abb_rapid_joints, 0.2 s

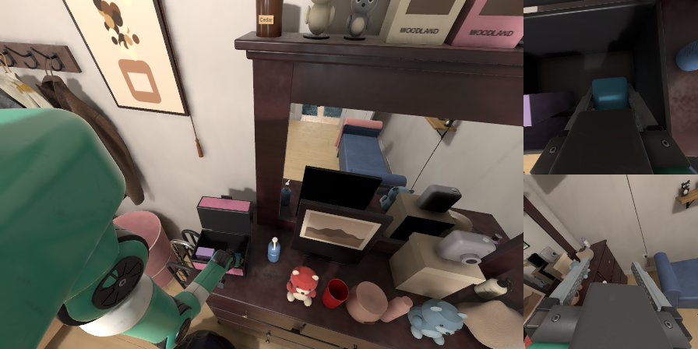R joints 0 -29 135 -1 -32 34, 353 -200 379, 96 0 -27, -15 -84 -52, 80. L joints 63 -7 75 -9 -44 20, 110 479 45, 8 41 -91, 98 -20 0, 55. Torso joints 632. Base. Head 86 43. Camera 206 83 938, 5 73 -68, 100 -7 0
T_ROB_R: MoveAbsJ [-0.2,-28.6,135.3,-0.6,-32.5,33.5], vmax, fine, tool0;
T_ROB_R: g_MoveTo 80.0;
T_ROB_L: MoveAbsJ [63.4,-7.1,74.6,-9.2,-43.7,20.2], vmax, fine, tool0;
T_ROB_L: g_MoveTo 54.5;
Set_torso [631.6];
Set_base [0.0,0.0,0.0];
Set_head [85.9,42.9];

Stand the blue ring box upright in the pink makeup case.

T_ROB_R: MoveAbsJ [-0.2,-28.6,135.3,-0.7,-32.4,33.6], vmax, fine, tool0;
T_ROB_L: MoveAbsJ [63.7,-6.1,72.4,-8.5,-43.4,19.6], vmax, fine, tool0;
T_ROB_L: g_MoveTo 64.5;
Set_base [-0.3,0.0,0.0];
